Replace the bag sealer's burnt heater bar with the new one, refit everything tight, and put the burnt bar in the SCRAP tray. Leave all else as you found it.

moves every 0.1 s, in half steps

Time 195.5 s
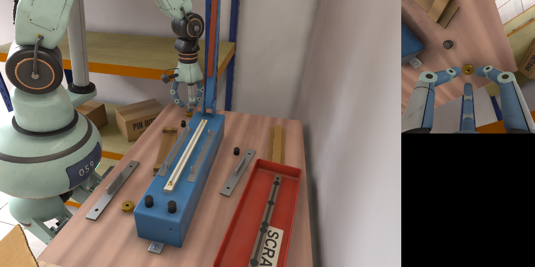C533 R493604452500600500479500598033t500475647i521512646m479512646e444475423

R499516498
R499532498
R499532498
R500522500
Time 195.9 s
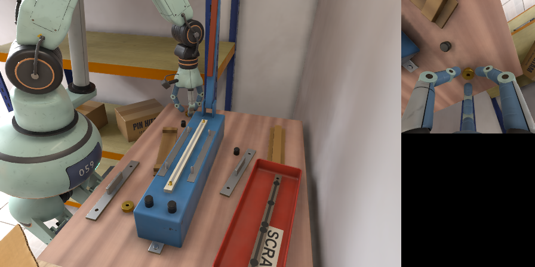C533 R493608452500600500480500598033t500475647i521512646m479512646e447477425

R500512500
R500504500
hold
hold
Rt500505500i497498500m503498500
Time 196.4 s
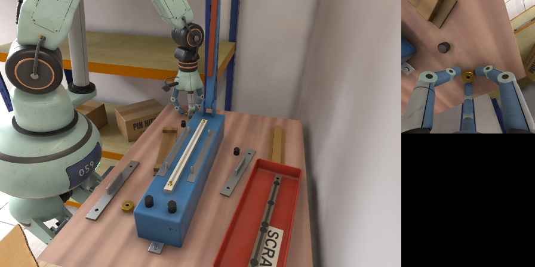C533 R493611452500600500480500598033t500475647i521512646m479512646e449477425

hold
Rt500505500i497498500m504498500
Rt500505500i496498500m504498500
Rt500505500m504498500
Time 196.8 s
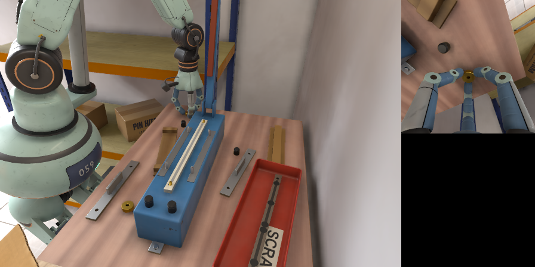C533 R493611452500600500480500598024t500481647i518510646m482510646e449477425

Rt500501500i496498500m499500500
Rt500504498i495497498m505497498
Rt500509495i489493494m512493494
hold
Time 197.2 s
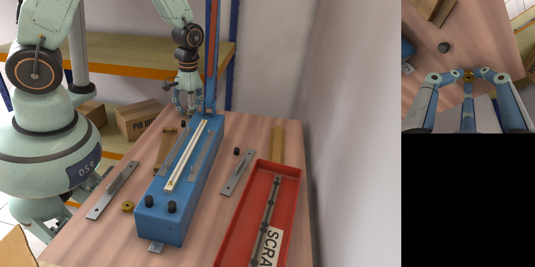C533 R493611452500600500480500598021t500483646i516510646m483510646e449477425

hold
hold
hold
R500490500
R500478500
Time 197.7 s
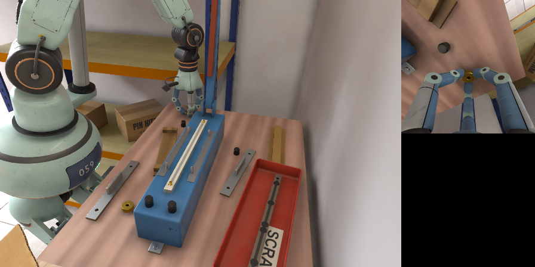C533 R493610451500600500480500598020t500483646i516509646m483510646e448477425

R500460500
R499442498
R499422496
R496410489
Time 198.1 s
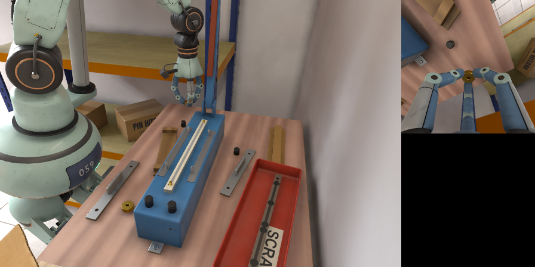C533 R493598451500600500480500598020t500483646i516509646m483510646e440472421

R490416463i490493494m512493494
R483434436t500510496i488493493m514492493
R478464414t500511495i486492492m515491492
R477488402t500512494m516491491
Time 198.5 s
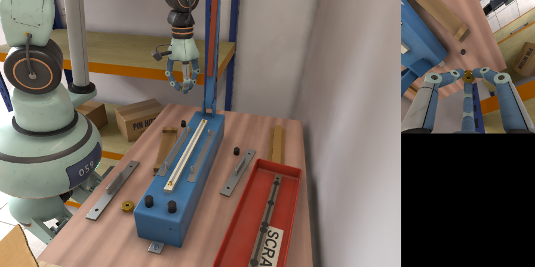C533 R489583439500600500480500598020t500483646i515509646m484509646e426467413

R475498397
R477500396
R485500396
R501500399
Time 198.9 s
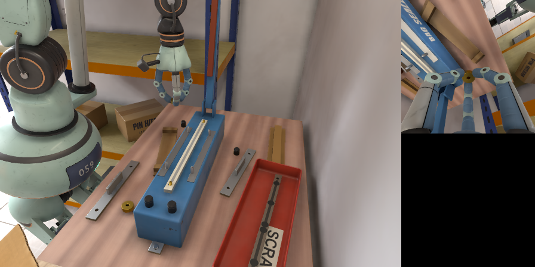C533 R484583416500600501480499598020t500483646i516509646m484510646e417465410

R536502417
R571502439
R588502467
R584502492
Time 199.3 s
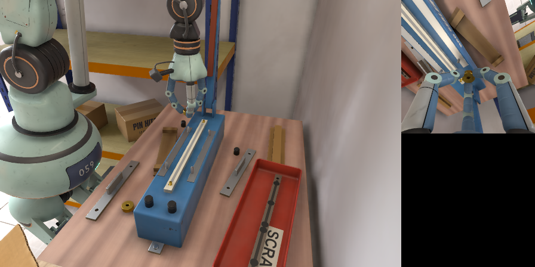C533 R496583402499600500480500598020t500483646i516509646m484510646e427467408

R554512512
R525520524
R508516518
hold
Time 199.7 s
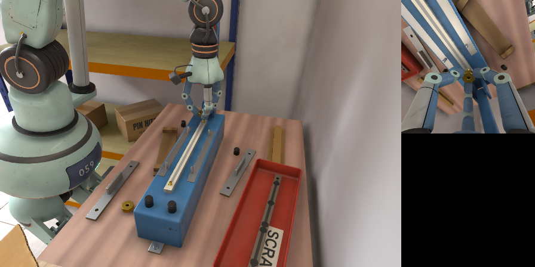C533 R504586405499600499480500598020t500483646i516509646m484510646e435470408

hold
hold
R500504500
R500510500
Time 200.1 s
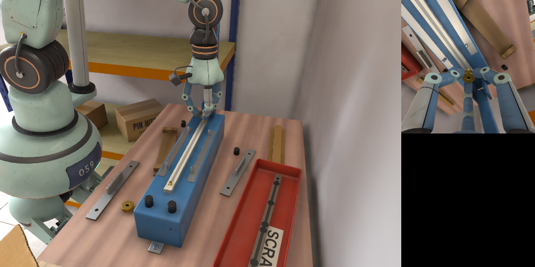C533 R504587405500600500480500598020t500483646i516509646m484510646e435470408

R502512499
R502512499
R500508500499500498500
hold
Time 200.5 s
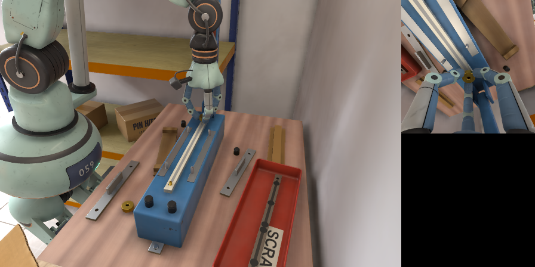C533 R504589405500600499480501598020t500483646i516509646m484510646e437471408

hold
Rt500512494i484491491m516490491
R498500501500506500500t500513494i483490490m517489490
R498500501500534500500
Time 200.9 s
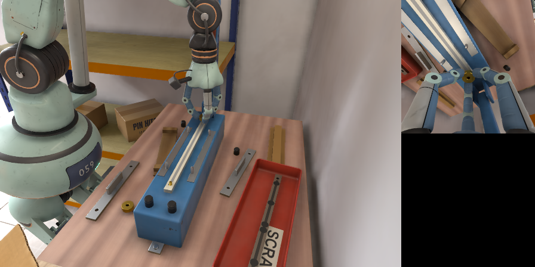C533 R504589405500600499485501599020t500483646i516509646m484509646e436471408

R500500500502564499500
R500500500502578499500
R500500500501582502500
R500500500501582502500
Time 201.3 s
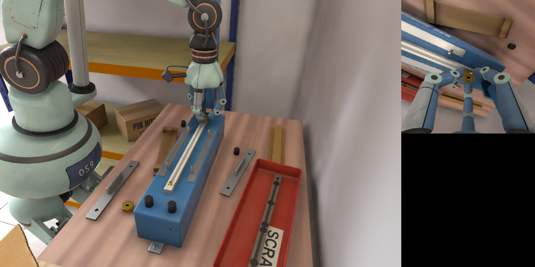C533 R504589405500600500542500591020t500483646i516508646m484509646e436471408

R500500500500576500500
R500500500500548500500
hold
hold
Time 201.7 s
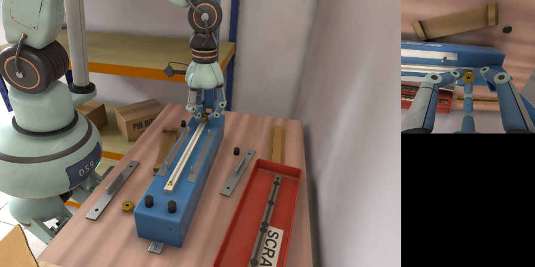C533 R504589405500600500566500575020t500483646i516508646m484510646e437471408

hold
R499498498511500496500t500507497i491496496m509494496
R499496498521500493500t500501500i499500500m501500500
R499496496525500492500t500498500i502501500m498501500
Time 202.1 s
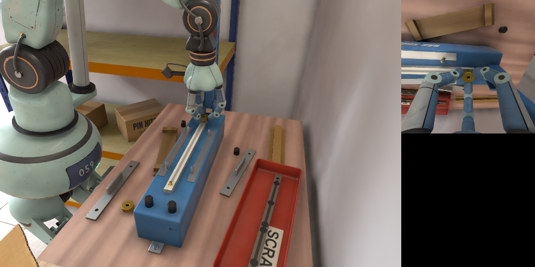C533 R504588405503599510566491575022t500482647i517509646m483510647e435470407

R501494496523494493500t500496500i503502500m497502500
R501496497511462490500t500496499i504502499m497502499
R500500500501426485500i502501500
R500500500496410482500t500497500i502501500m498501500
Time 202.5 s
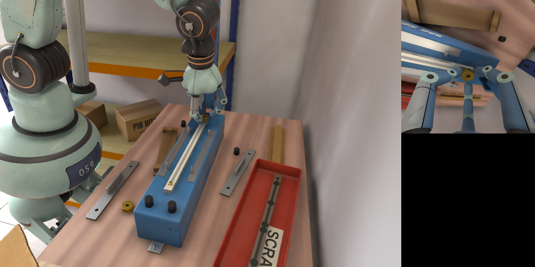C533 R504588405506598518534481592030t500478646i520511646m480512646e435470406

R500500500494406483500i501501501
R500500500494406483500t500498501i501501501m499500501
R500500500494408483500
R500500500494408483500
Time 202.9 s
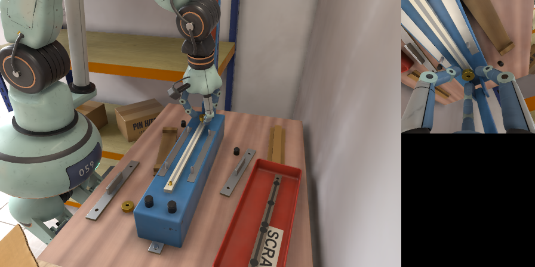C533 R504588405505598518464485592033t500475647i521512647m479512647e435470406

R500500500494406481500
R500500500494408481500
R500500500494414483500
R500500500497446490500
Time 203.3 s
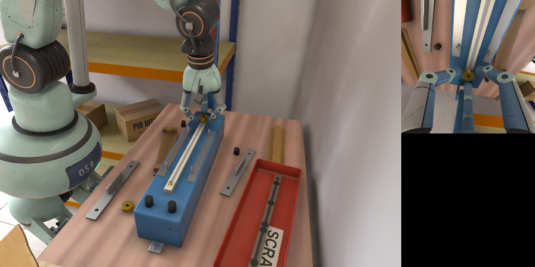C533 R504588405506598518417495556033t500475647i521512647m479512647e434470406

R500500500499480496500
hold
hold
R498504501495500504500t500506500i495498500m504497500
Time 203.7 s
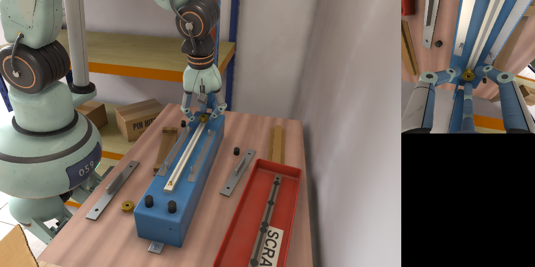C533 R504588405506598517413496549033t500476647i521512647m479512647e434470406

R501506502491500505500
R501504502492500502500t500506500i495497500m505497500
R500502500496508501500t500501500i495497500m505497500
R500500500502544506500t500501499i499499499m501500499
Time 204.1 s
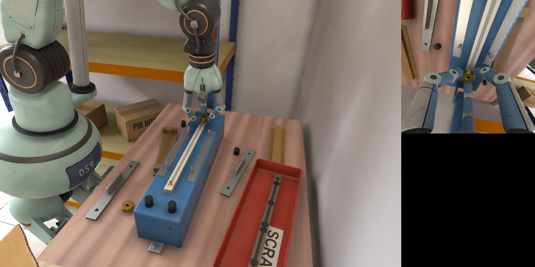C533 R504589405504599513416496554023t500480647i516510647m483510648e435470406

R500500500504582511500t500507497i493496496m508496496
R500500500504598513500t500513494i486492492m515491491
R500500500504602513500t500516492i481490489m519487488
R500500500505604515500t500515493m518487489
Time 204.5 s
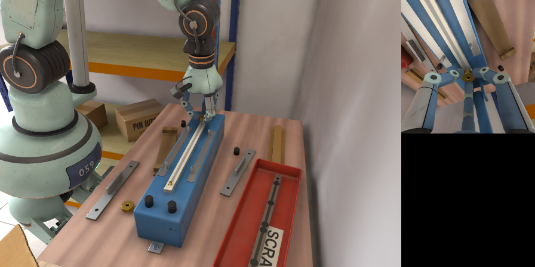C533 R504589405504599513475488596020t500483646i515509646m485510646e435470406

R500500500505604515500
R500498500503604516500
R500498500502602514500
R500500500504602513500
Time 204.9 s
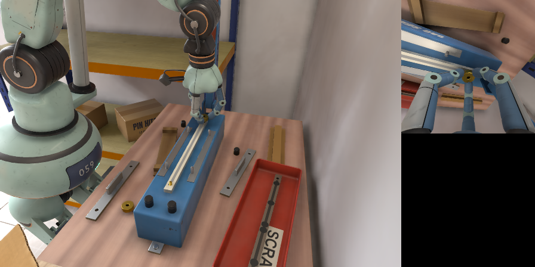C533 R504589405504599512542487590020t500483646i516509646m485510646e435470407

R500498500506604513500
R500500500505604515500i481491489m516487490
R500500500505604515500
R499500498505604515500
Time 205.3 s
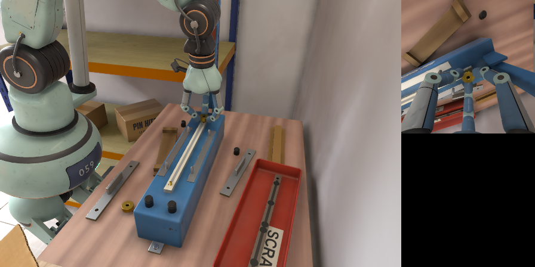C533 R504589405504599513594492534020t500482646i516508646m485510646e435470407

R499500498504596513500
R500500500502560508500
Ri480492489m515487491
hold
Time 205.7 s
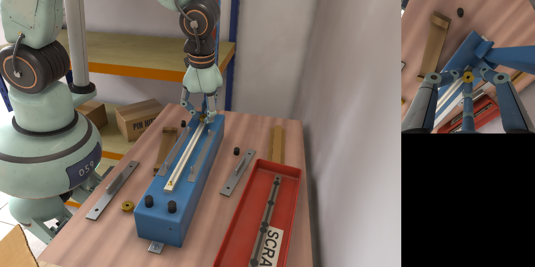C533 R504589405504599513599497489020t500482646i516508646m485509645e435470407

hold
R499498498506502500500t500508497i490495495m508493496
R499494496511494496500t500501500i500499500m501500500
R499496498508458491500t500498500i502501500m499501500
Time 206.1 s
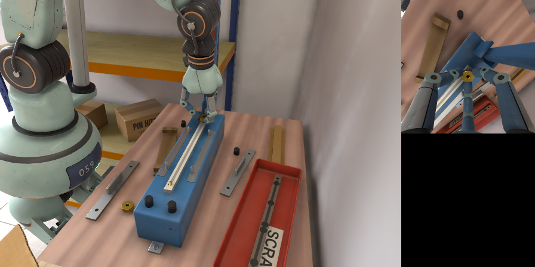C533 R504588405505598518600496495022t500481647i516509647m484509646e435470406

R499498498499420484500t500496499i504502500m497502500
R500500500494402481500t500494500i505503500m495503500
R501500502494398481500t500495500i505503500m495503500
R500500500494398481500i503502500m497502500
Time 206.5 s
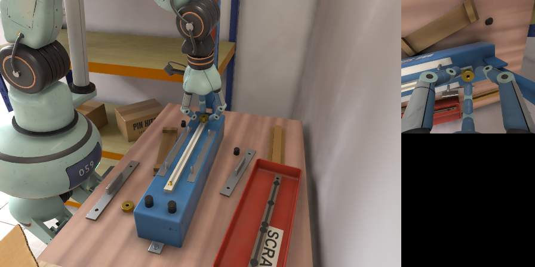C533 R504588405505598518577484562033t500475647i521512646m479512646e435470406

R500500500494398481500i501501500m499501501
R500500500494398481500
R500500500494398481500
R500500500494400481500
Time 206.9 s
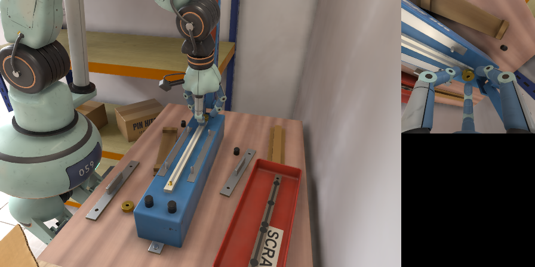C533 R504588405506598518510482598035t500475647i522513646m479513647e435470406

R500500500494400481500
R500500500494398481500
R500500500496398480500
R500500500496398480500
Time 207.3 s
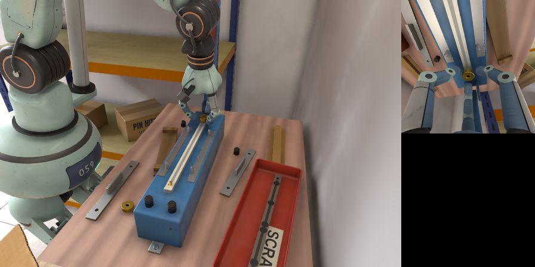C533 R504588405506598518438489578034t500475647i522513646m479513647e435470406

R500500500494406483500
R500500500496440489500
hold
hold
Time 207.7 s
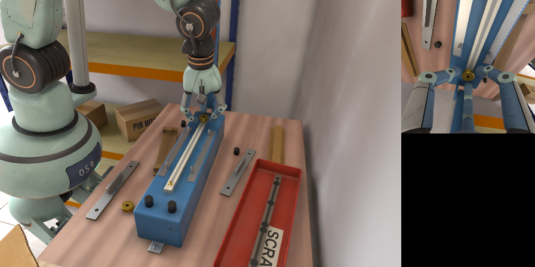C533 R504588405505598518414495551034t500475647i522513646m479513647e435470406

hold
R501502502494500502500t500505500i496498500m505497500
R501506502489500504500
Rt500505500i496498500m505497500
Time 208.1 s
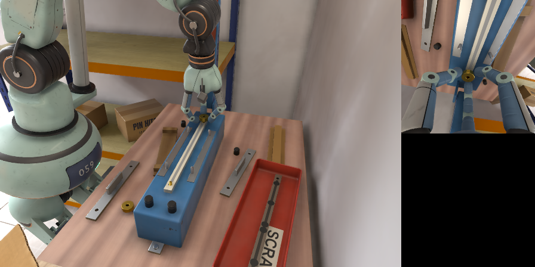C533 R504589405504599514414496551026t500479647i519511647m482511647e435470406

R500502500496508501500t500505500i496497500m505497500
R499500498500542506500t500505500i496497500m501499499
R500500500504580511500t500501500i496497500
R500500500504598513500t500504498i496498498m506495497
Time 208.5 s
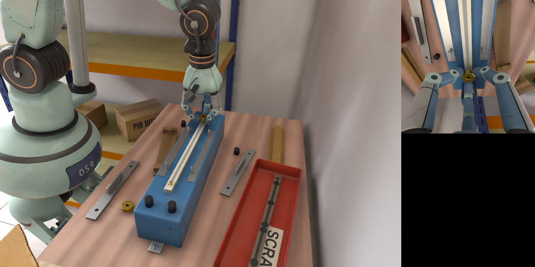C533 R504589405504599513441492581023t500481647i517509647m483511647e435470406

R500500500504602513500t500509495i489495494m514491493
R500500500504602513500t500515493i482492489m520487489
R500500500504602513500t500515493i480491489m521486488
R500498500505604515500
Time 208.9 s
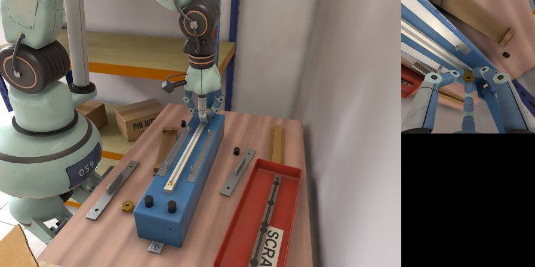C533 R504589405504599513506487599020t500483646i516508646m485510647e435470406

R500498500505602515500i480491489m519487489
R500500500504600513500
R500498500504602513500i480491488
R500498500505602515500
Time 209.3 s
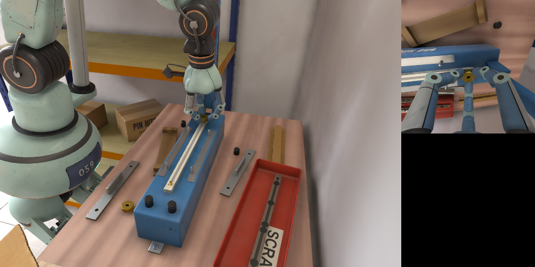C533 R504589405504599513574488566020t500483646i516508647m485510647e435470406

R500500500505602515500
R500500500504602513500
R500500500504594513500
R500500500502558508500
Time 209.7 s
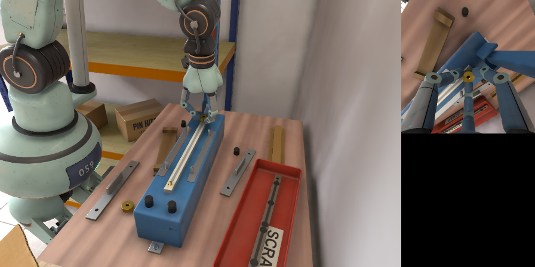C533 R504589405504599513600497493020t500482646i517508646m486510646e435470406

R500500500501522504500t500513494i482494490m515488492
Rt500511495i484496492m511490494
hold
R499500498502498499500t500508496i488496494m509493495
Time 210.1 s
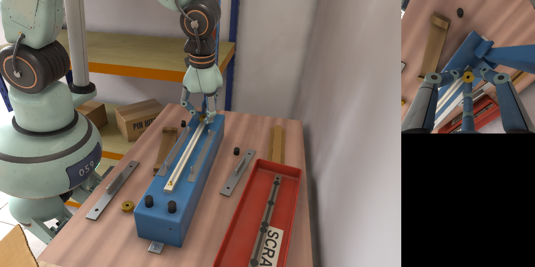C533 R504589405504599513599498488020t500482647i516509646m485509647e435470407

R499498498506498498500t500503499i496498499m504498499
R499496498510494497500t500499500i501500500m500501500
R499496498506458492500t500497500i503501500m498502500
R500498500499420484500t500495500i505502500m496503500
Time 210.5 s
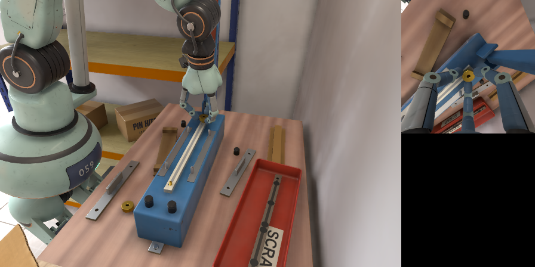C533 R504588405505598518599493510025t500480647i518510647m483510647e435470406

R500500500496402480500t500494500i505503500m494503500
R500500500494398481500t500496500i503502500m496502500
R500500500494400481500
R500500500494400481500
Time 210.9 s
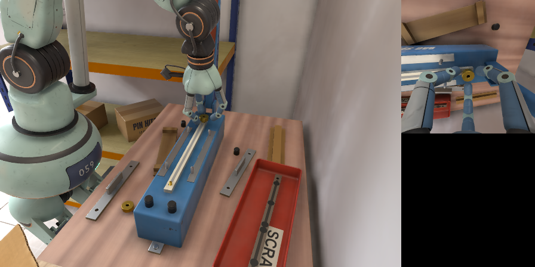C533 R504588405506598518570483569034t500475647i522512647m479513647e435470406

R500500500494398481500
R500500500494398483500
R500500500494398483500
R500500500496398480500
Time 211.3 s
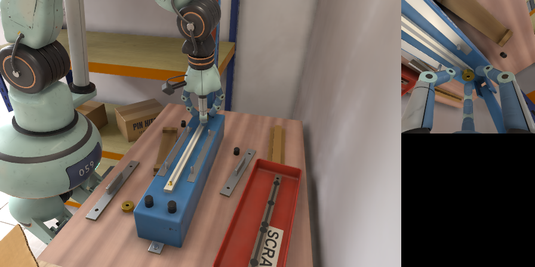C533 R504588405505598518490483598034t500475647i522512647m478513647e435470406

R500500500496398480500
R500500500494400481500
R500500500494400481500
R500500500494406481500
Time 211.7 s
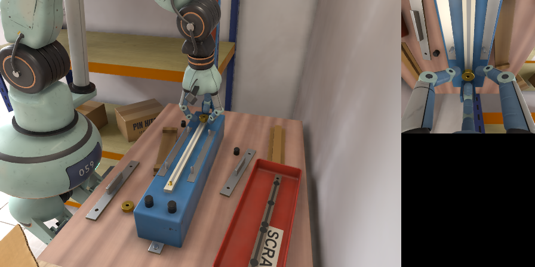C533 R504588405505598518424492565034t500475647i522512647m478513647e435470406

R500500500496440489500
hold
hold
hold
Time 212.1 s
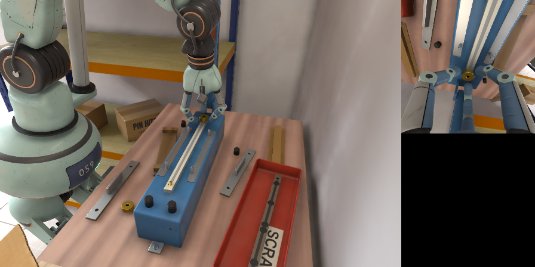C533 R504588405505598518414495550034t500475647i522512647m479512647e435470406

R501504502494500502500t500505500i495498500m504497500
R501506502490500503500
Rt500505500i495497500m504497500
R500502500498508501500t500505500i495497500m505498500
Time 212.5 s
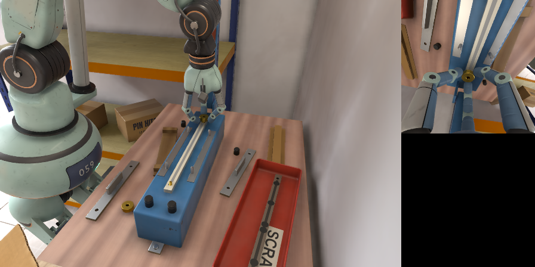C533 R504589405504599514414496551024t500480647i517510647m482510647e436471406

R500500500500542506500t500505500i495497500m502499500
R500500500502580512500t500503499i496498498m504498498
R500500500504600513500t500508496i490495494m511493494
R500500500504602513500t500512493i483491490m517489490
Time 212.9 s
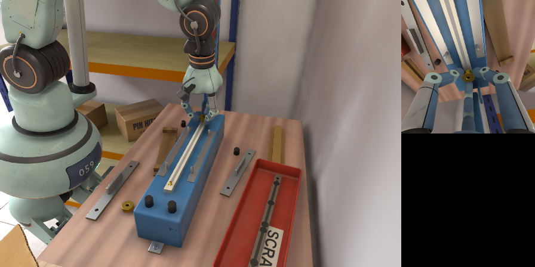C533 R504589405504599513458490590021t500482647i516509647m484510647e435470406

R500500500504602513500t500515492i480490488m519487488
R500500500504604513500t500514493
R500498500505604515500
R500498500505602515500
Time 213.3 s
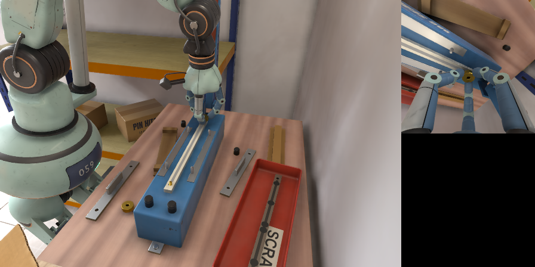C533 R504589405504599513533486593020t500483646i516509647m485510646e435470406

R500498500504602513500m517487489
R500498500504602513500
R500498500505602515500
R500498500505602515500
